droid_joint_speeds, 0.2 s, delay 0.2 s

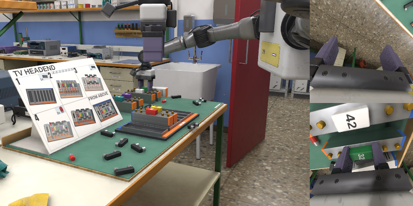R joints 77 57 -98 57 94 -71 -67, 569 -570 76, 0 -1 -100, 91 -41 0, 44. L joints 117 69 -103 109 103 -98 40, 454 391 352, 0 0 -100, 0 -100 0, 94. Torso joints 409. Base. Camera 409 1081 417, 6 -97 -25, -100 -7 -1

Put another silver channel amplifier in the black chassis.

[0.05, 0.05, 0.01, 0.09, -0.03, -0.05, 0.04, 0.64, 0.00, -0.01, 0.00, 0.00, 0.00, 0.01, 0.00, 0.00, 0.000, 0.000, 0.000, 0.00]
